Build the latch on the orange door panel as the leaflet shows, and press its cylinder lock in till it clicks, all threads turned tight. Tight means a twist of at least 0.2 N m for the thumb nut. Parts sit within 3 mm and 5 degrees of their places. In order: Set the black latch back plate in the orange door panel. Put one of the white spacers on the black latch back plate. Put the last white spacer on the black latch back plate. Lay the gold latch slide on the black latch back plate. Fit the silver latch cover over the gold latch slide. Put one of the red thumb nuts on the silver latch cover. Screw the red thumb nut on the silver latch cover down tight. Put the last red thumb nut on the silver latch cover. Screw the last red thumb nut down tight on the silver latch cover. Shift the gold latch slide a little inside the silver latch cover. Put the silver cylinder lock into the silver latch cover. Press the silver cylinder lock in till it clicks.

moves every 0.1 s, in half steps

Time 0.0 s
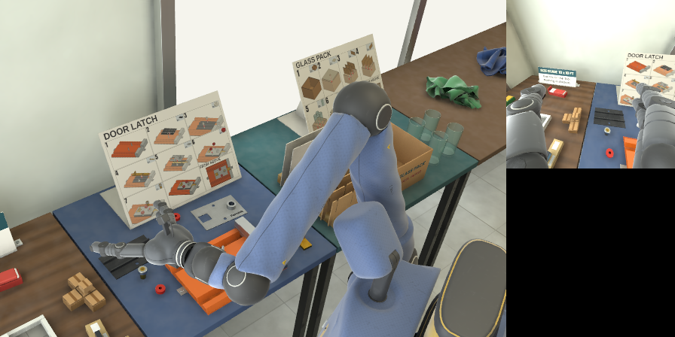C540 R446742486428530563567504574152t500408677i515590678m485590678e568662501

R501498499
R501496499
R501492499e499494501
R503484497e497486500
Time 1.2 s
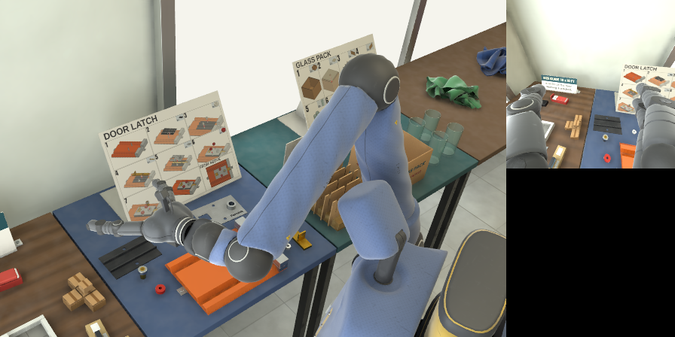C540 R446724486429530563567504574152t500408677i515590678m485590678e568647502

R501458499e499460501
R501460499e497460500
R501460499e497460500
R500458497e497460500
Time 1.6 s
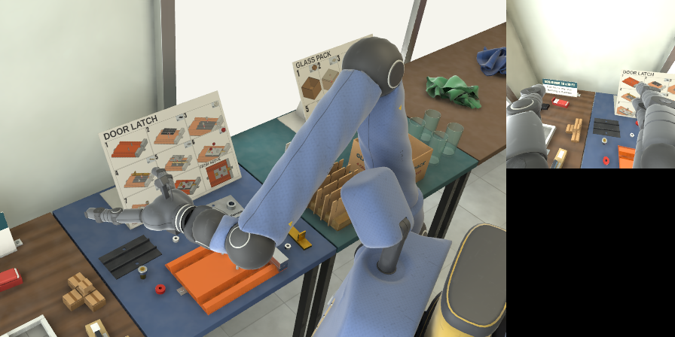C540 R446715486429530563567504574152t500408677i515590678m485590678e568638502

R500456497e497460500
R503456497e499460501
R503456497e499460501
R501458499e497460500
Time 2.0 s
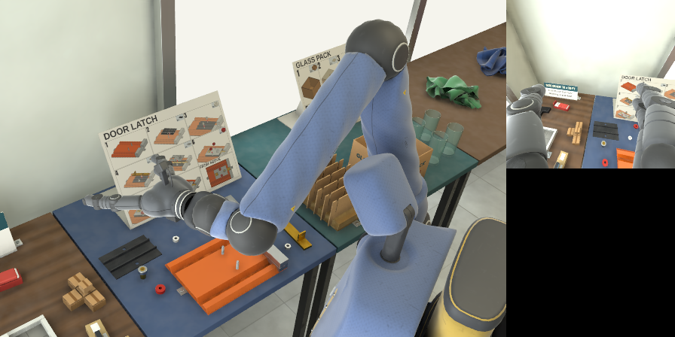C540 R446706486429530563567504574152t500408677i515590678m485590678e568629502

R501458499e497460500
R501458499e497460500
R502456496e499460501
R502456496e499460501
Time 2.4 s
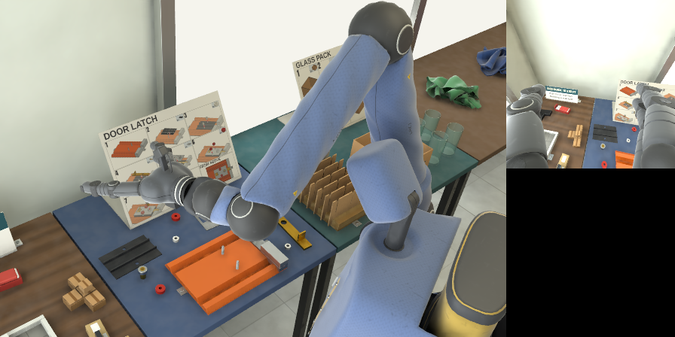C540 R446697486429530563567504574152t500408677i515590678m485590678e568619502

R501458499e497460500
R501460499e497460500
R503462497e497462500
R503460497e497462500
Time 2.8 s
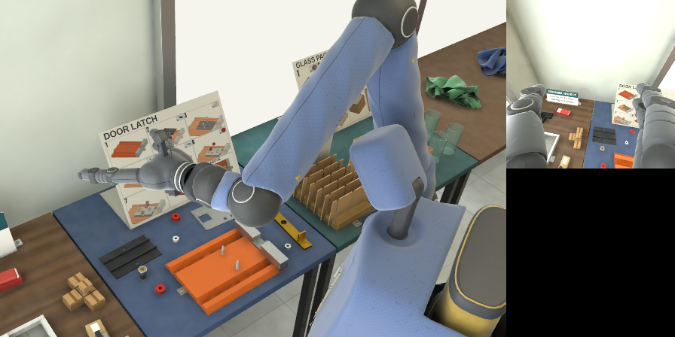C540 R446688486429530563567504574152t500408677i515590678m485590678e568611501

R501454499e499460501
R500456497e497460503
R502460496e496460501
R503458497e497460500
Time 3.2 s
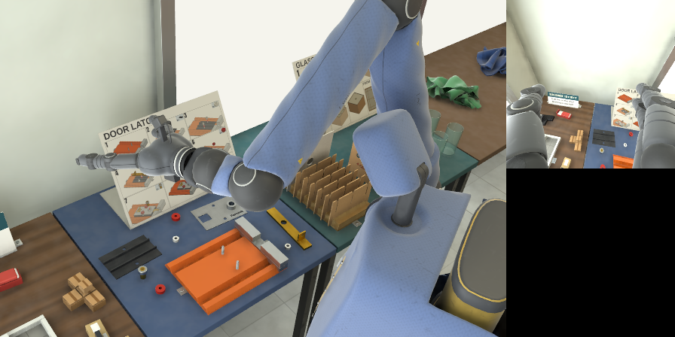C540 R446679486429530563567504574152t500408677i515590678m485590678e568602501

R501458499e499460501
R501456499e499460501
R503454497e499460501
R503458497e497460500
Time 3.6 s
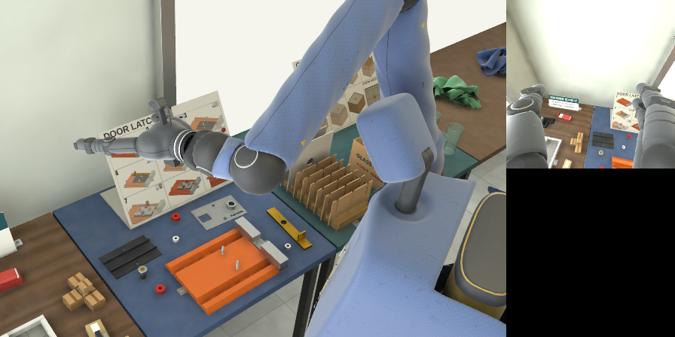C540 R446670486429530563567504574152t500408677i515590678m485590678e569592502

R500458497e497460500
R500458497e497460500
R503458497e496460501
R503458497e496460501
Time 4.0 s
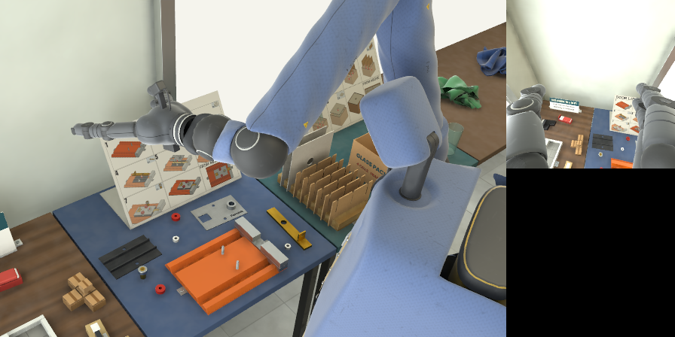C540 R446661486429530563567504574152t500408677i515590678m485590678e568583501

R503456497e499460501
R502456496e499460501
R500458497e497460500
R501460499e497460500
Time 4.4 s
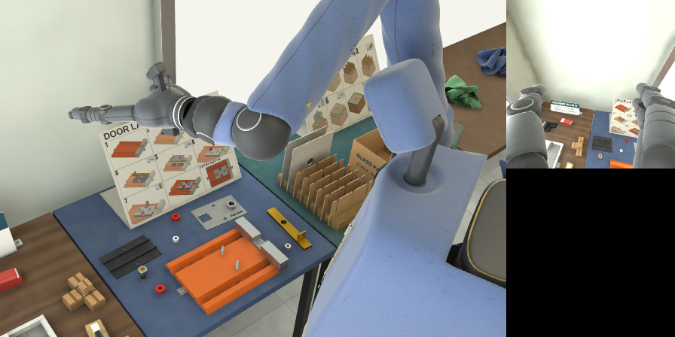C540 R446652486429530563567504574152t500408677i515590678m485590678e568574501

R503458497e497460500
R503460497e496460501
R503468497e493462498
R500474497e493468498
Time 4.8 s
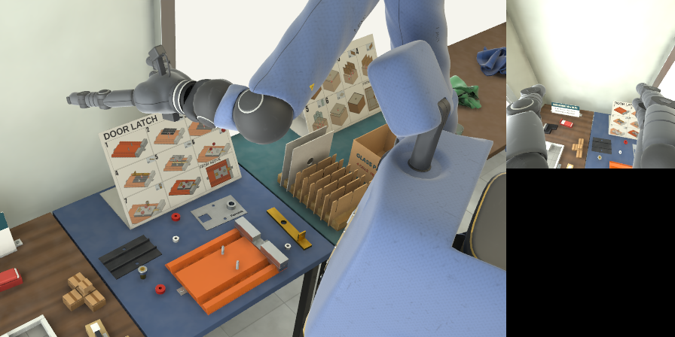C540 R446644486429530563567504574152t500408677i515590678m485590678e568565501

R500480497e494480500
R503486497e499490501
hold
hold
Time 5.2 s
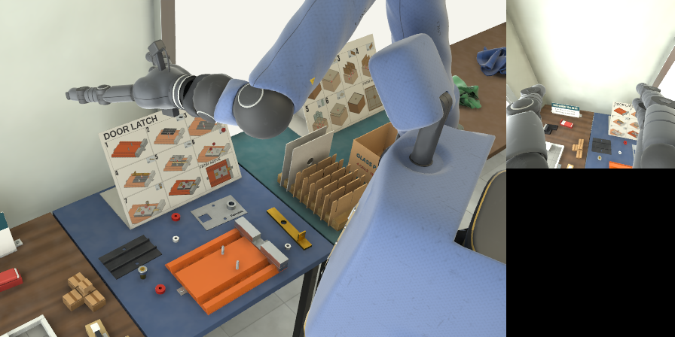C540 R446643486429530563567504574152t500408677i515590678m485590678e568562501

hold
hold
R500492497
R500480497e499484501
R503464497e497466500
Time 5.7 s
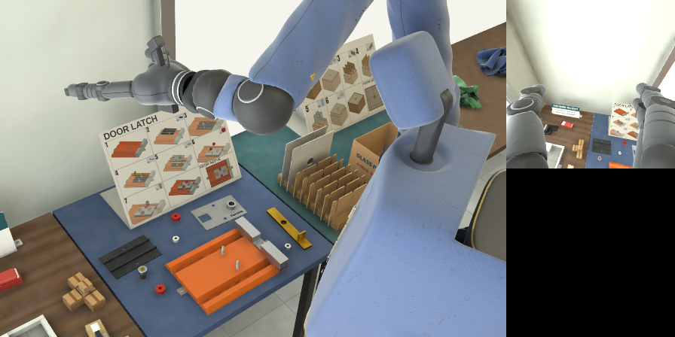C540 R446640486429530563567504574152t500408677i515590678m485590678e568561501

R503454497e499456501
R503450497e498458504
R503454497e497460503
R502464496e494460500
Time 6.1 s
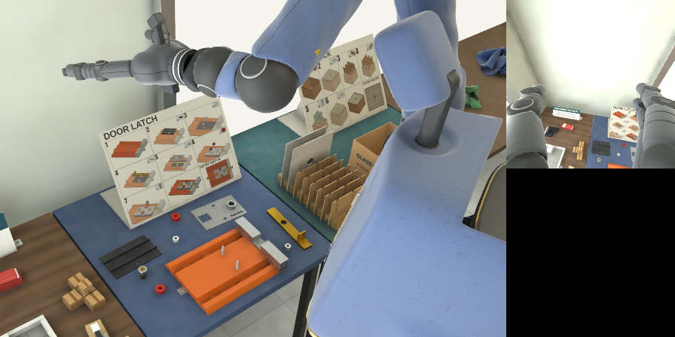C540 R446630486429530563567504574152t500408677i515590678m485590678e568552501

R500482497e493476498
hold
hold
hold
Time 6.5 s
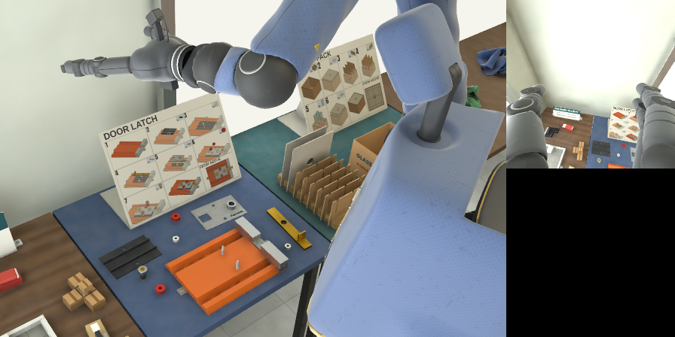C540 R446629486429530563567504574152t500408677i515590678m485590678e567549501

hold
hold
B494502499
B482507497
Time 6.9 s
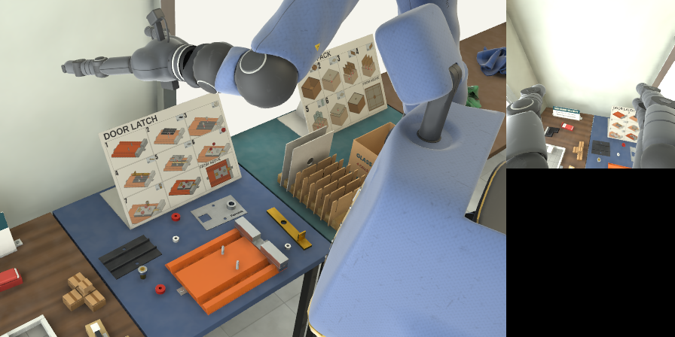C540 R446629486429530563567504574152t500408677i515590678m485590678e568549500

B469512495
R512492483 B459516494
B451519493
B448520492
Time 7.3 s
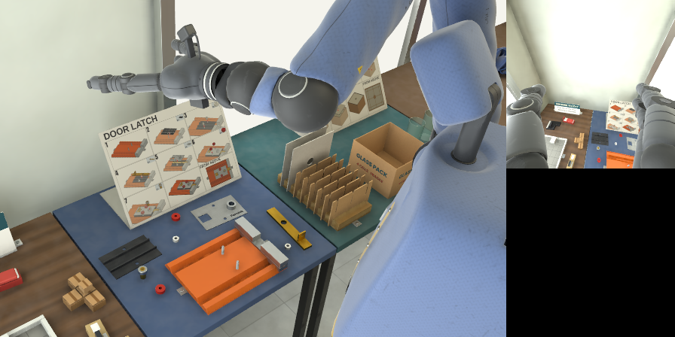C540 R462628471430529565569504572152t500408677i515590678m485590678e582548485

B449520492
B454518493
B463514494
B476509496
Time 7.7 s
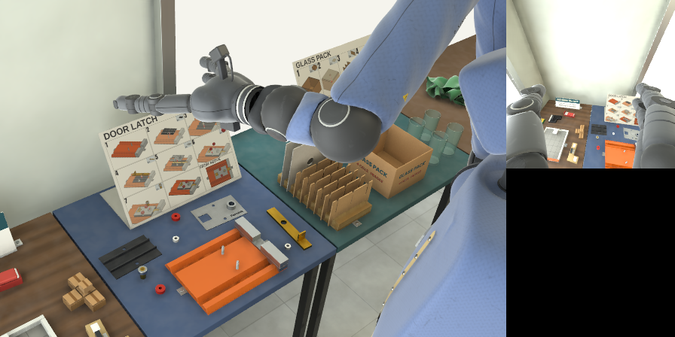C540 R474628458431530566570504571152t500408677i515590678m485590678e594549470

hold
hold
hold
hold
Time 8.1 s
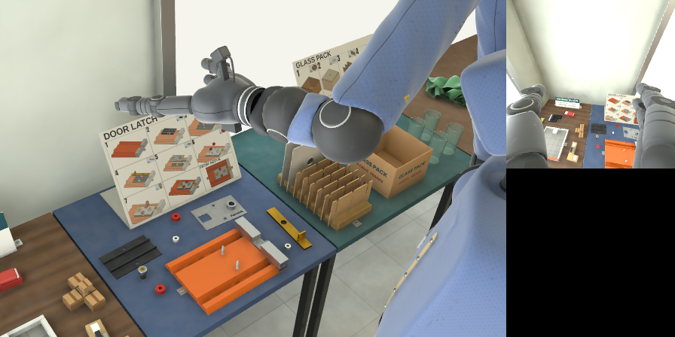C540 R473629459431530566570504571152t500408677i515590678m485590678e596549468

hold
hold
hold
hold
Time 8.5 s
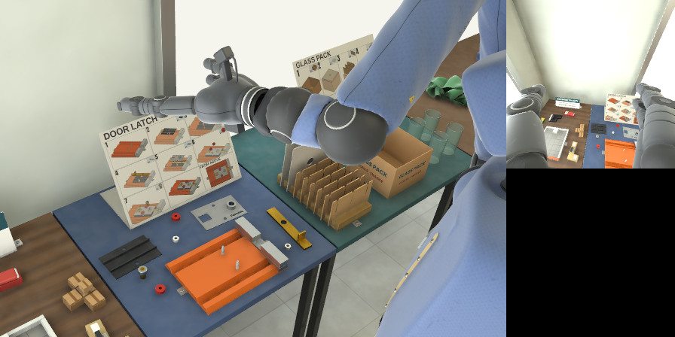C540 R475628458431530566570504571152t500408677i515590678m485590678e597548468

hold
hold
hold
hold
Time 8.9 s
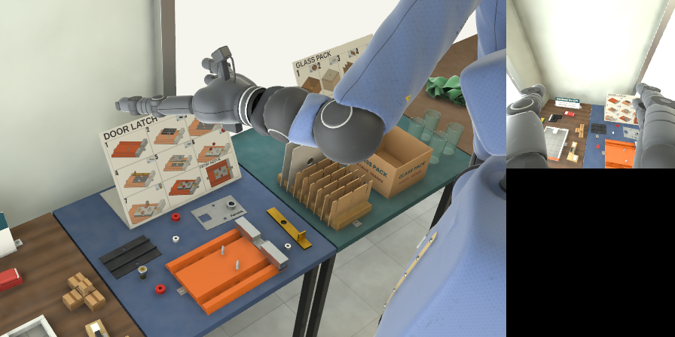C540 R474629459431530566570504571152t500408677i515590678m485590678e596549468

hold
hold
hold
hold
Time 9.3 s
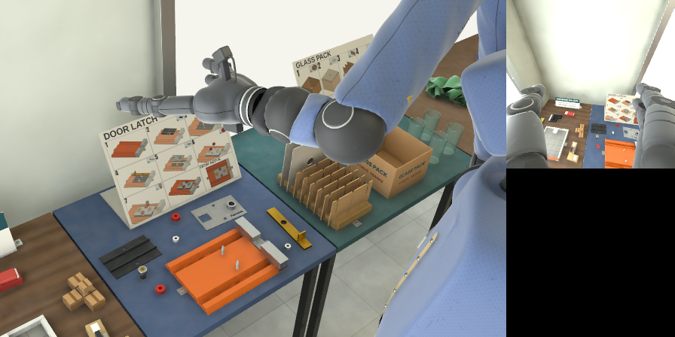C540 R474629458431530566570504571152t500408677i515590678m485590678e596549468

hold
hold
hold
R494520509497500500500t500504500i500496500m500496500e508498480
R483544523493502501500t500512500i500488500m500488500e498502482
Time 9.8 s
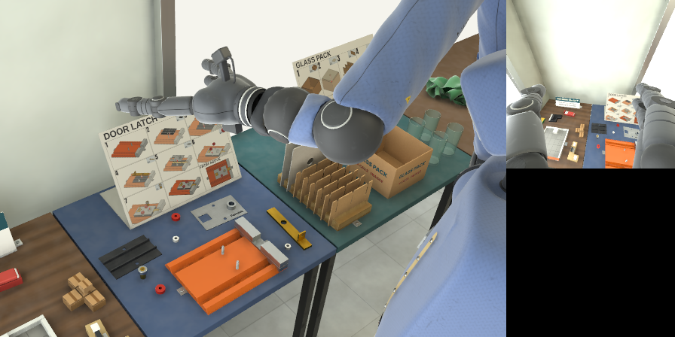C540 R473631460432530566571505571152t500409677i515589678m485589678e597548466

R475560531486502500500e469510520
R466574540477504497500t500510499i500490499m500490499e447516560
R462584550467506493500t500508499i500490499m500490499e440522590
R461588551459506491500t500507500i500489500m500489500e440526615
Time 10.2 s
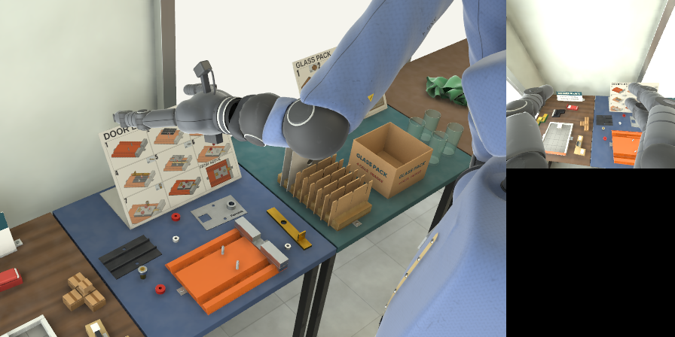C540 R466647468435542563573515566128t500423677i515574678m485574678e588552476

R462588553452510489500t500506500i500488500m500488500e442534636
R465590553448512488500t500506500i500487500m500487500e442546650
R464596551445514485500t500507500i500488500m500488500e442560656
R461598551443518484500t500508500i500488500m500488500e442574656
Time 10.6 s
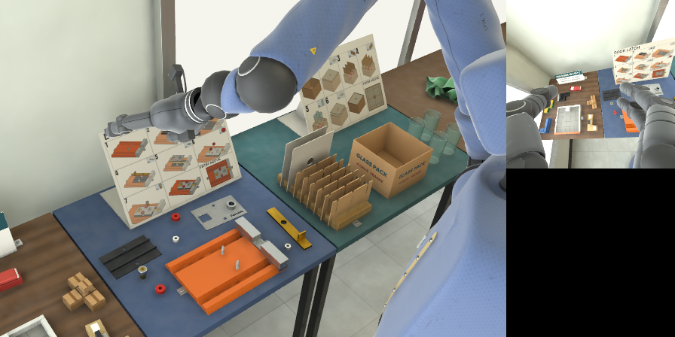C540 R457668480445570546581531550105t500432677i515559678m485559678e575561507

R461602551445522485500t500508500i500488500m500488500e443584646
R461604548446524486500t500509500i500488496m500488496e446594635
R464606546450526488500t500509500i500488490m500488490e449598621
R464608546456530491500t500510500i500487484m500487484
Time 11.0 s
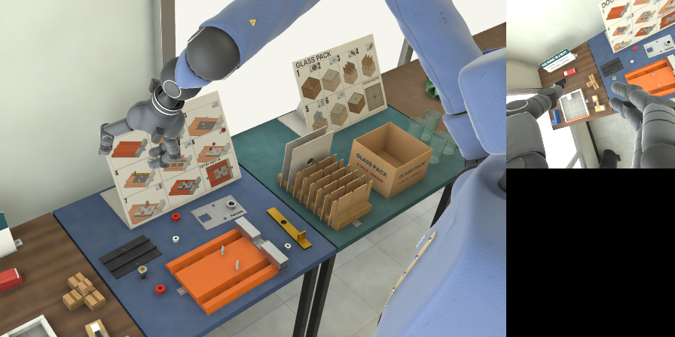C540 R449692492461589523592535520079t500442677i515543674m485543674e563580535

R466608543462532493500t500510500i500496493m500496493
R468610541467534496500t500511494i500497493m500496493
R469612540473534502500t500512488i500499496m500499496e462600570
R471612538479534504500t500512484e468594558
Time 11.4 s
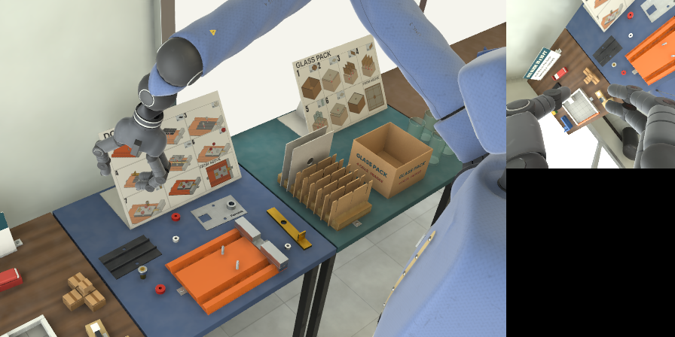C540 R441717501468594508594533486056t500456671i515536662m485535662e554602553

R472612537483534506500t500512494i500495498m500496498e468594550
R472614534486534509500t500499500i500500499m500500499e468596544
R473614530487534510500t500499497i500501500m500501500e469594537
R475614531490534510500t500502498i500498499m500498499e471594530
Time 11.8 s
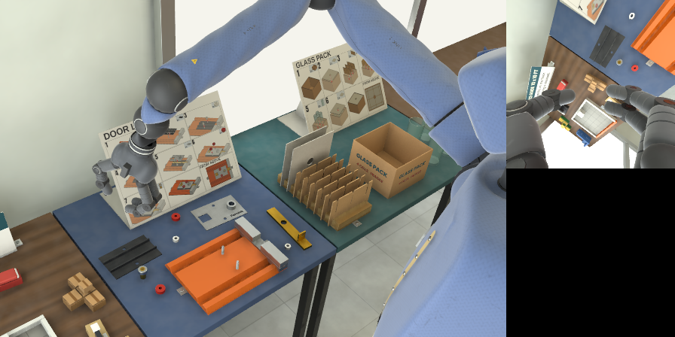C540 R434743510466594505585533458049t500463664i515534660m485534660e547622562

R476616530492532509500t500500497i500501500m500501500e471596524
R478614529492530506500t500500499e469596517
R478612526490528493500t500499498i500502501m500502501e460594500
R478608523488524480500
